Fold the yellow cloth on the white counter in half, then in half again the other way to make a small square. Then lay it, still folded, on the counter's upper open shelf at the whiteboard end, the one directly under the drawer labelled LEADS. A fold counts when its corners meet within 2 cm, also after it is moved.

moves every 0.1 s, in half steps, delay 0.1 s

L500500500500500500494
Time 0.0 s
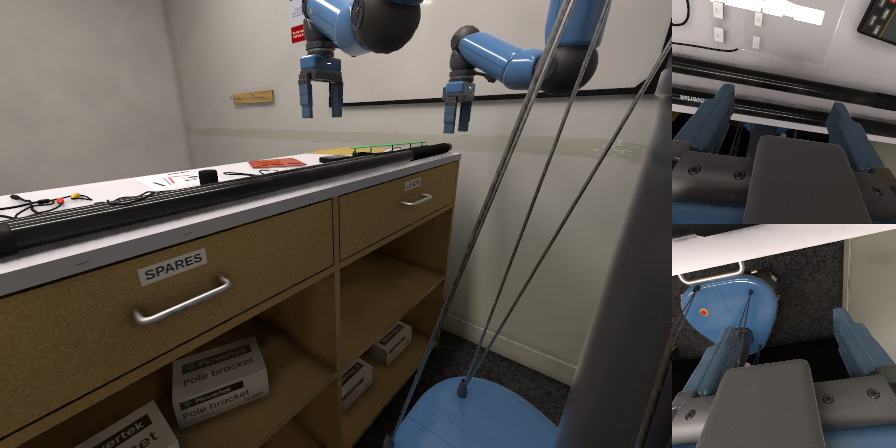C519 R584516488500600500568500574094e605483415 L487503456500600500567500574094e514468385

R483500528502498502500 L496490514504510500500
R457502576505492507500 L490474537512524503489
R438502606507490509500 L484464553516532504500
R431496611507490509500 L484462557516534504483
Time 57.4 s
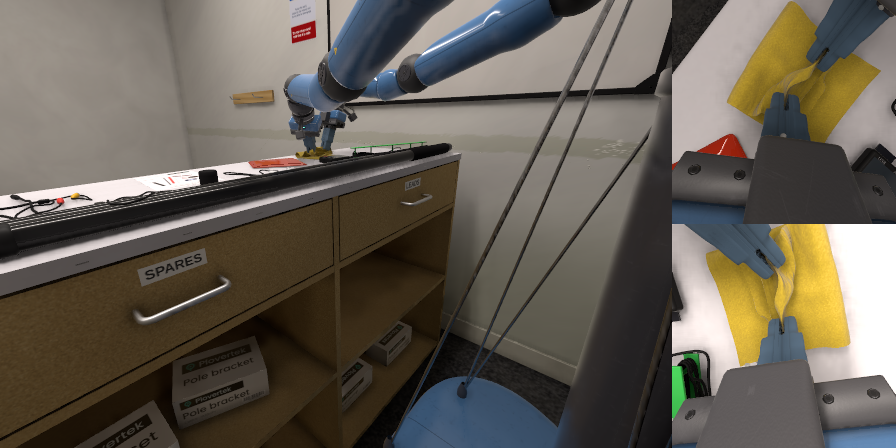C519 R485531535475595480431496572003e550476484 L473530524509579560596509474003e499484414

R500490496498500496500 L498508496497500494500
R497482492497500494500 L501518494495500489500
R493478487497500494500 L500518496497500492500
R494478483494500495500 L502516496499500494500
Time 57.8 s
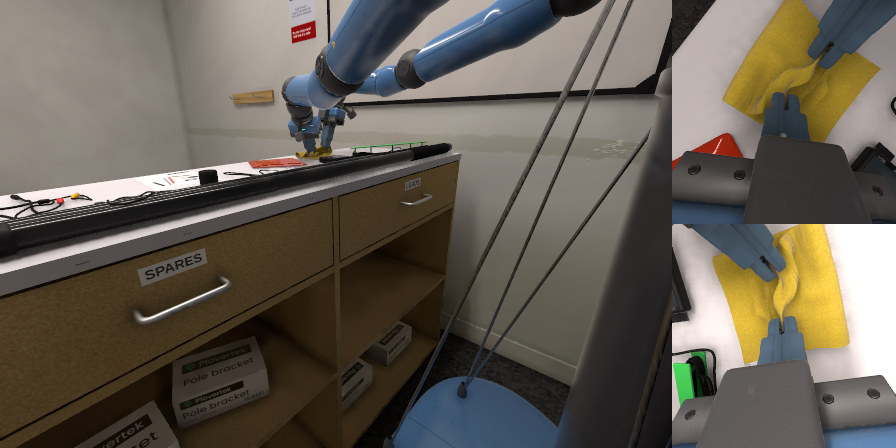C519 R484529534477595479431500572003e549473484 L474533523513580559596504473003e498481415

R499474476493500493500
R504474466491500491500 L502512496
R514484463489500491500
R524494466487498491500
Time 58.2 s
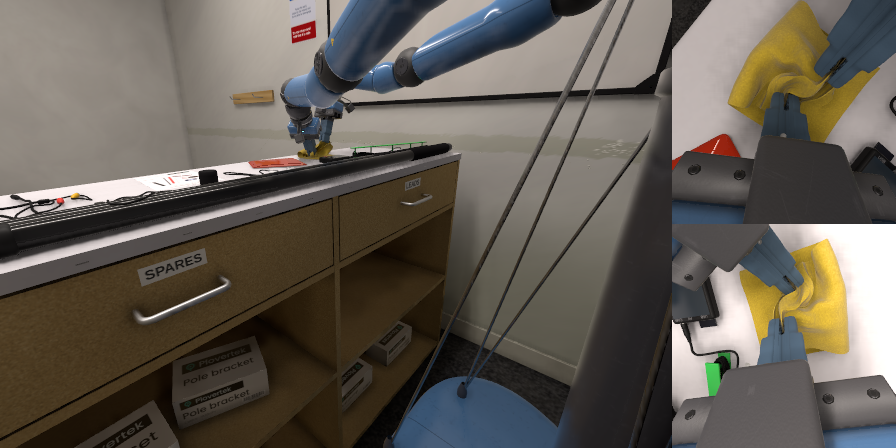C519 R484524528482595474431507572003e547473483 L474533523514579559596502473003e497479416

R528506479489498491500
R527512491491498493500
R521508496 L494512497498496502500
R514502498496498496500
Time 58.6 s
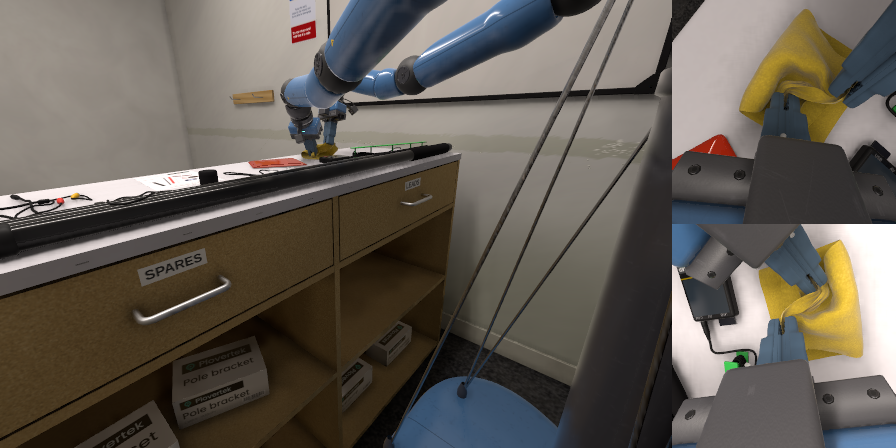C519 R488526524486594469432514572004e548478482 L475533523516579559596501472003e497480415

R510498499
hold
hold
R508494501498498498500 L499494490498504500500
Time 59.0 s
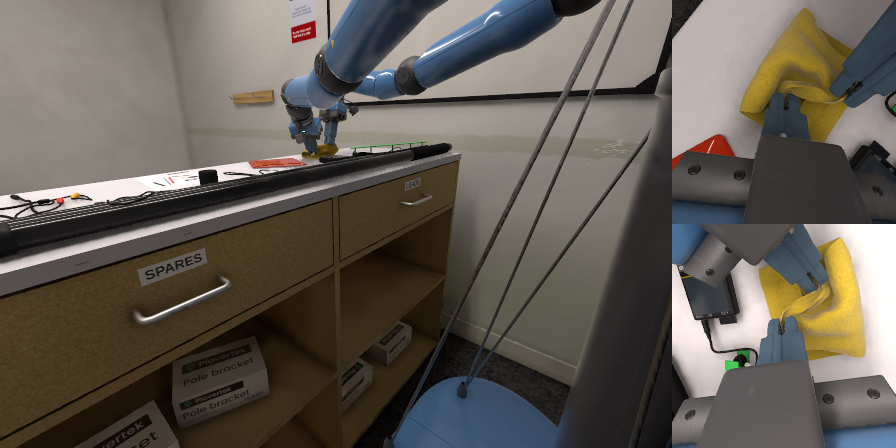C519 R489526524486594469432514572004e548478482 L475533523516579559596501472003e498480415

R510490503500498500500 L510478481496514498500
R516488504498498500500 L519470478496518496500
R522490500498498498500 L525470473496516496500
R523496496498500496500 L529486471498510496500
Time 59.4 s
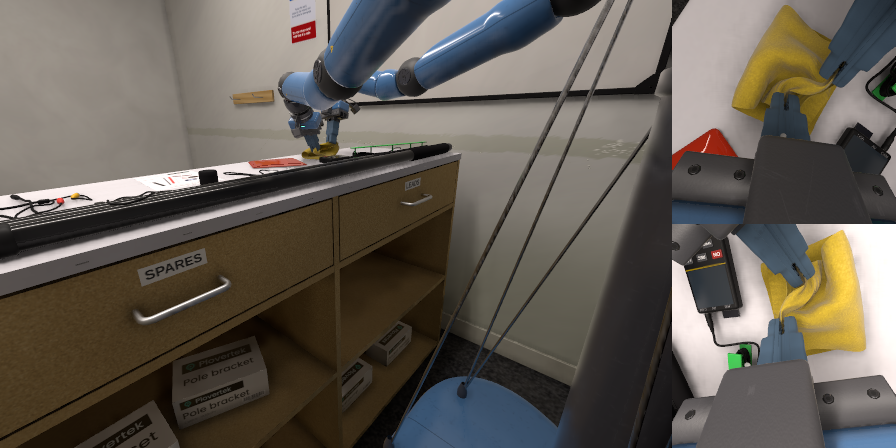C519 R491524525487594468432515571003e549479483 L478529519524580555593498463003e497483414

R519506492496500496500 L527506475500506498500
R507508491 L516520486
R499506490 L504524496
R495506489 L498526504
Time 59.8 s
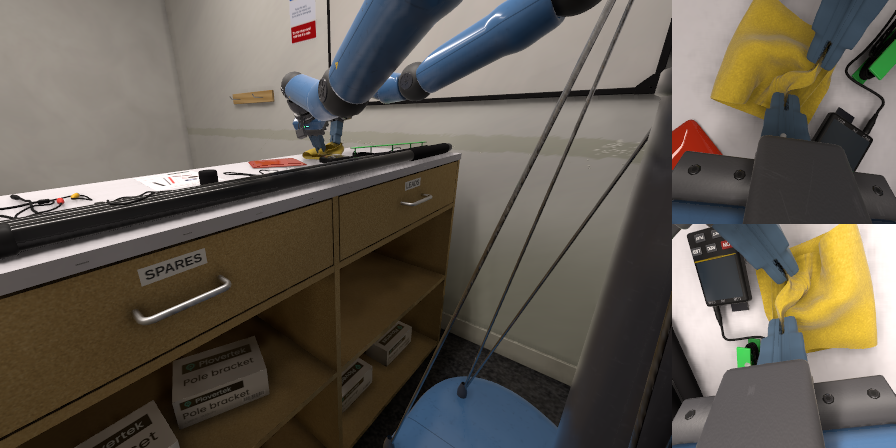C519 R494525523489594466432518571003e550482482 L483530515527580554591497459003e499491410

R493506491 L498524504502500502500
L498512502
R498498498
hold
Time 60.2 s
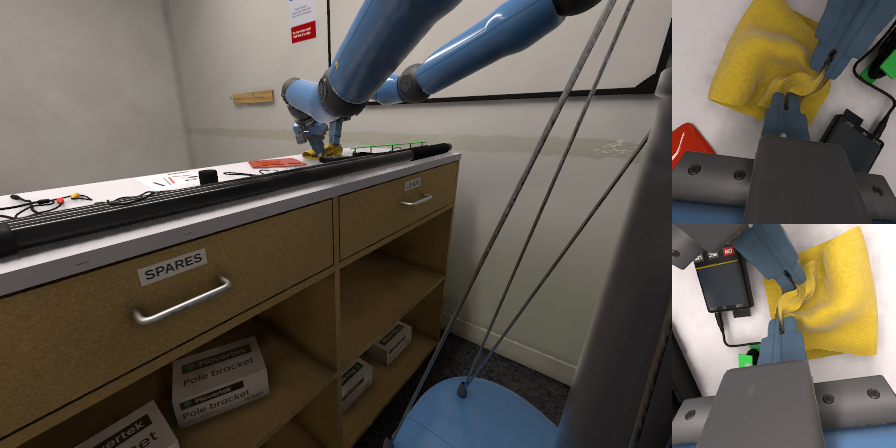C519 R493526522489594467432517571003e550483481 L482533515526579555591499459003e499491410

hold
hold
R501506506
R501514512
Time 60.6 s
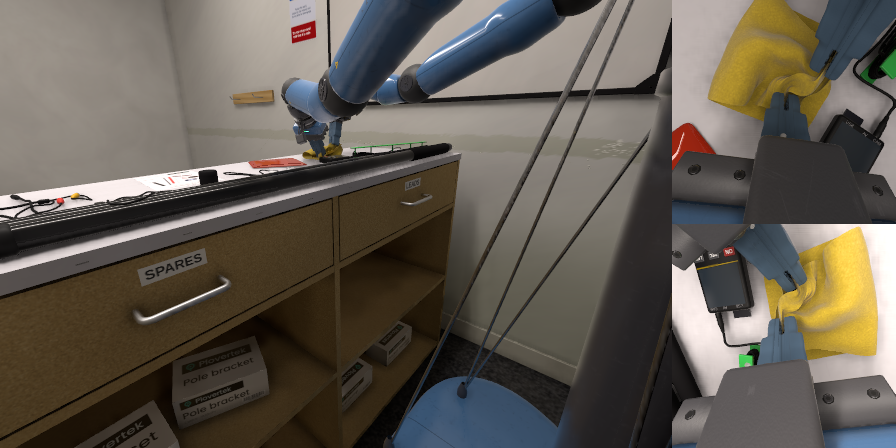C519 R493526522489594467432517571003e550483481 L482533515526579555591498459003e499491410

R500516518502500502500
R496514522504500502500
R492512521504500504500
R488510519506500505500
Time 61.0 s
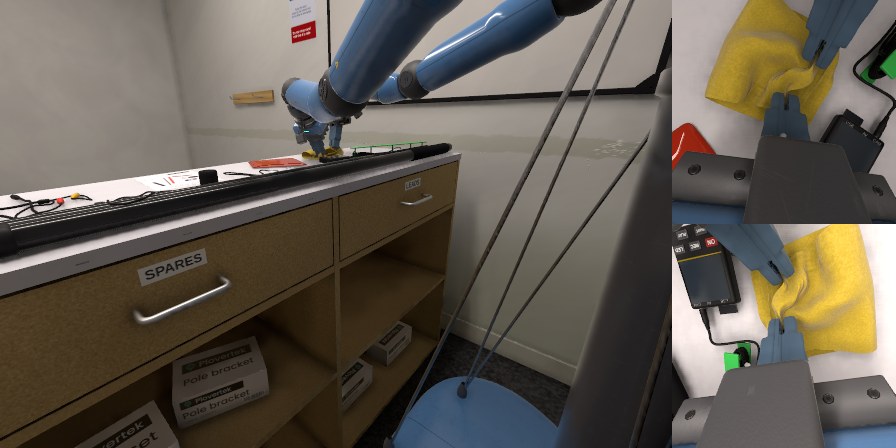C519 R493529525488594468432516571003e550480482 L482533515526579555591498459003e499491410

R486510519506500505500
R484508516506500505500
R489504511
R495502506
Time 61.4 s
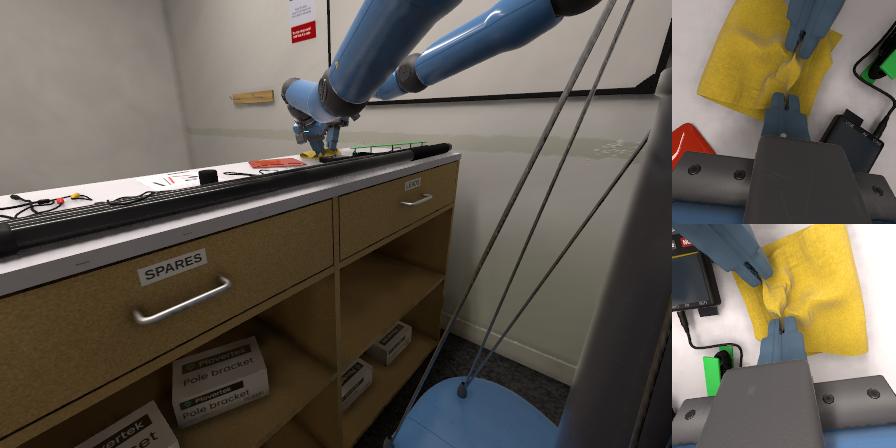C519 R490531529484594471431511572003e549476484 L482533516526579555591498459003e499491410

hold
hold
hold
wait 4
R489508507504500504500
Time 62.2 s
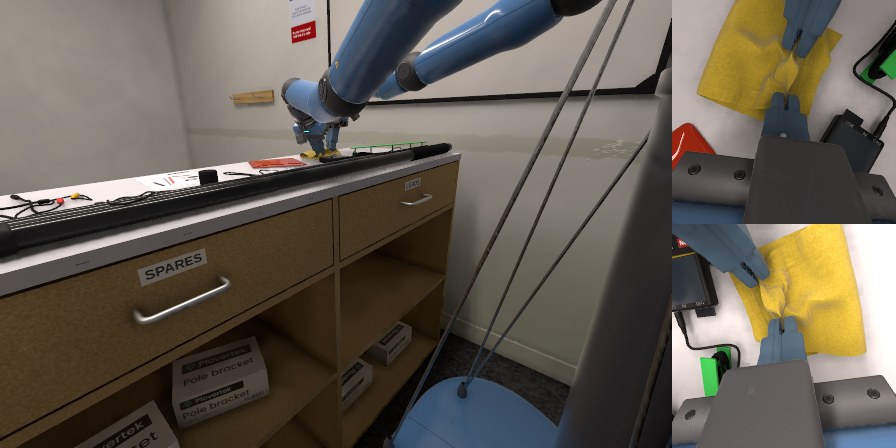C519 R490531529484594471431510572003e549475484 L482533516526579555591498459003e499491410

R481516512509500507500
R481522510511500509500
R483524506509500509500
R490516503505500507500 L496500504
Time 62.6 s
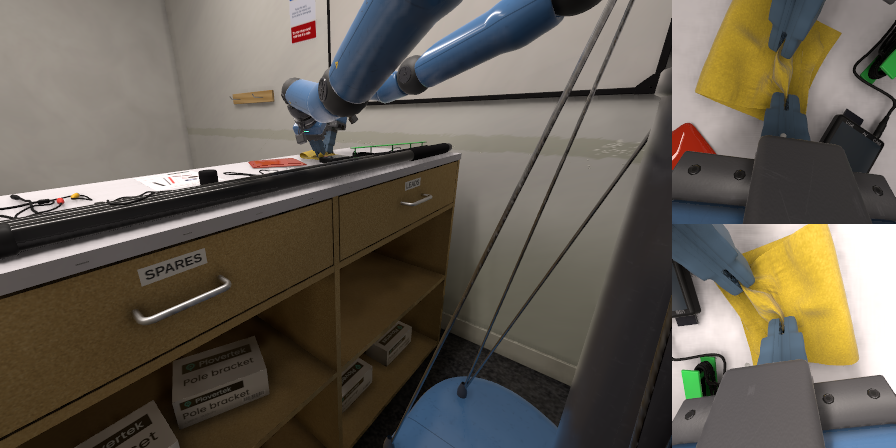C519 R486534530479595477431502572003e549478483 L482533515526579555591499459003e499491410

L489490509
L476488517498492502500
R498512500 L467492525500486504500
L471502527502486504500
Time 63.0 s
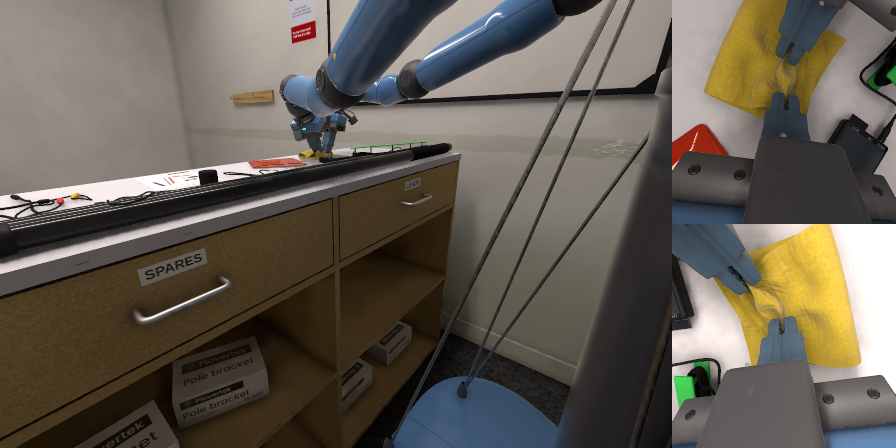C519 R485534531477595478431500572003e550480482 L479531518523580555593499463003e498487412

L481510524502490504500
L492516515502494504500
R500510500 L497516508
R502506504 L498512504
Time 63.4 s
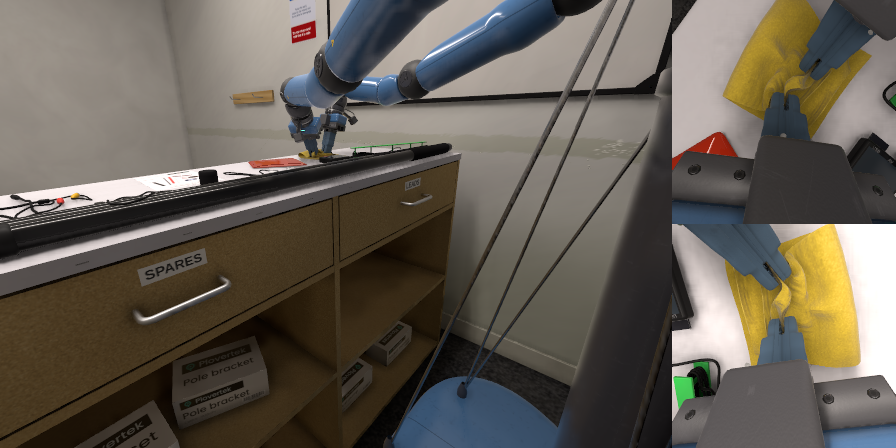C519 R485534531477595479431499572003e550480482 L476533522517580557595502469003e497480415

R503502510
R506502515
R508504517
R507506513
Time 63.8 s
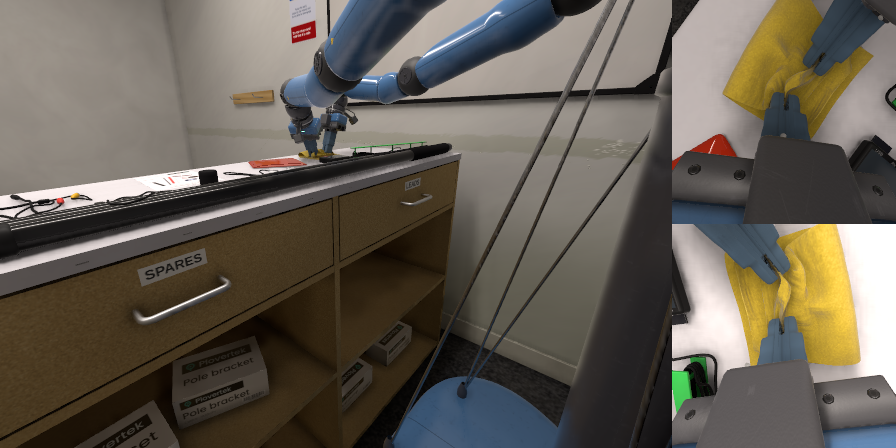C519 R486534533477595478431500572003e550478483 L475533522517580558595502469003e497479416

R507508509
R505508507
hold
hold
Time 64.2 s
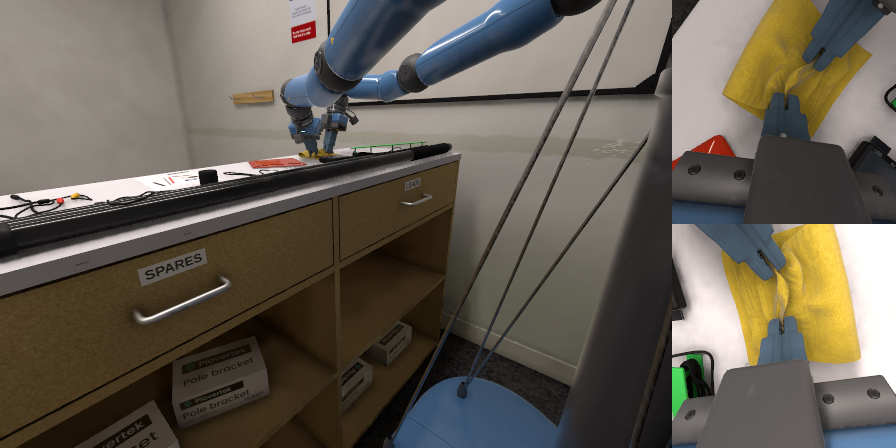C519 R486534534476595478431499572003e550476484 L476533522517579558595502469003e497479416

hold
R504508504500500496510
R503510506500500496514
R506508505
R510508503500500498521
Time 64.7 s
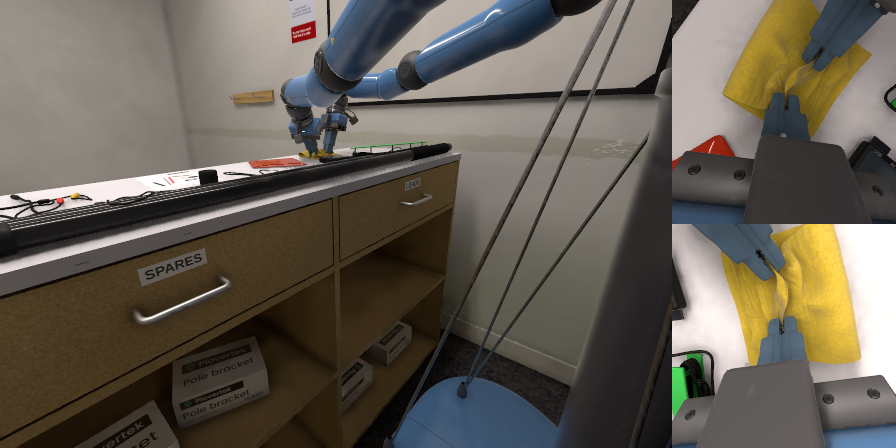C519 R486534534477595478431500572003e549474485 L476533522517579558595502469003e497479416

R508504497498500498500
R509504495 L498508498
R507504495
R507504495
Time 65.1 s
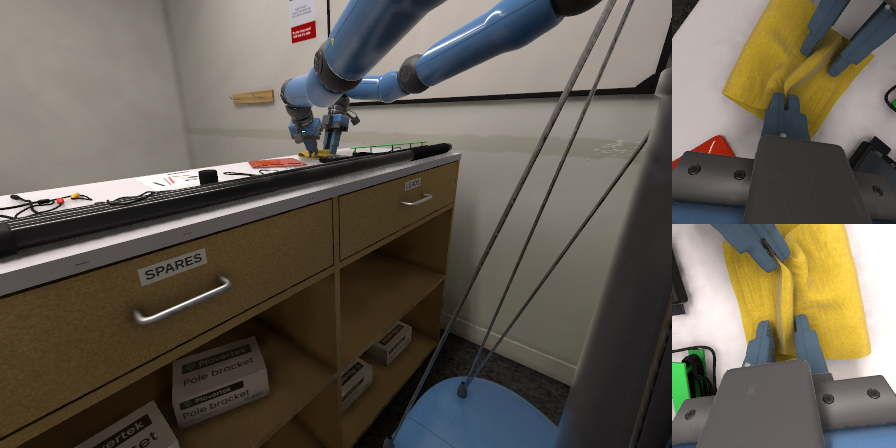C519 R488535534478595477431501572024e551477484 L476533522517580558595502469003e497479416

hold
R502504498
hold
hold
